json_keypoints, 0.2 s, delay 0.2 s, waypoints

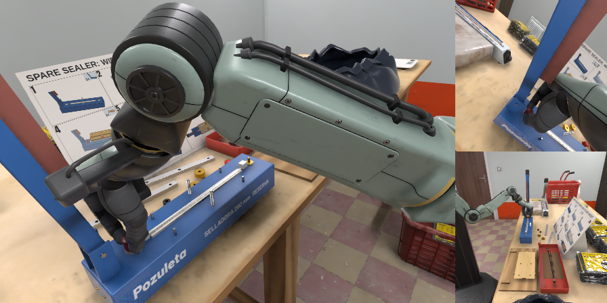R -19 633 84, 0 1 -100, 34 94 1, 2, tips 20 41 148, 21 71 149, 8 54 75, -14 52 67. Base. Camera -239 407 352, 83 28 -48, 27 -96 -9
{"arm": {"points": [-19.0, 632.5, 203.9, -22.9, 622.8, 83.9, -15.3, 643.7, 84.0], "thumb": [19.6, 40.9, 148.1], "index": [21.4, 70.5, 149.3], "middle": [8.1, 54.0, 75.2], "ring": [-13.8, 52.2, 66.8]}, "base": [0.0, 0.0, 0.000]}

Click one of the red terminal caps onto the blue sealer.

{"arm": {"points": [-18.1, 632.3, 195.3, -21.7, 623.5, 75.3, -15.1, 642.3, 75.4], "thumb": [24.7, 75.9, 133.1], "index": [28.4, 37.5, 133.3], "middle": [8.1, 53.8, 75.3], "ring": [-13.8, 52.4, 66.2]}, "base": [0.2, 0.0, 0.000]}
